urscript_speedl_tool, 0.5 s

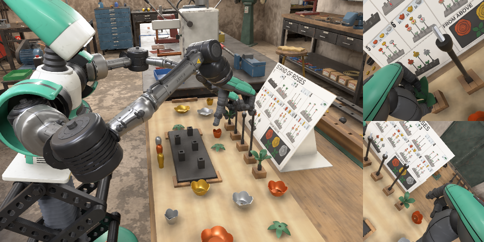R 132 340 711, 1 100 1, 89 -1 46, 72, tips 15 -12 123, 15 106 124, 6 44 75, -10 40 66, -22 39 59. L 186 525 1108, 0 100 0, -99 0 -14, 2, tips 16 -34 124, 16 -56 125, 6 -44 73, -10 -40 64, -21 -39 58. Base. Camera 598, -2 44 90, 100 4 0

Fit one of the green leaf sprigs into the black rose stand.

speedl(in_tool([0.000, 0.000, 0.000, 0.00, 0.00, 0.00]), a=5) # right
rq_move(64) # right
set_thumb([0.000, 0.000, 0.000]) # right
set_index([0.000, 0.000, 0.000]) # right
set_middle([0.000, 0.000, 0.000]) # right
set_ring([0.000, 0.000, 0.000]) # right
set_little([0.000, 0.000, 0.000]) # right
speedl(in_tool([-0.001, -0.001, -0.016, 0.00, 0.00, 0.00]), a=5) # left
rq_move(255) # left
set_thumb([-0.001, -0.001, -0.001]) # left
set_index([0.000, 0.003, -0.001]) # left
set_middle([0.000, -0.002, -0.007]) # left
set_ring([0.000, 0.000, -0.008]) # left
set_little([0.001, 0.000, -0.006]) # left
set_base([0.000, 0.000, 0.000])
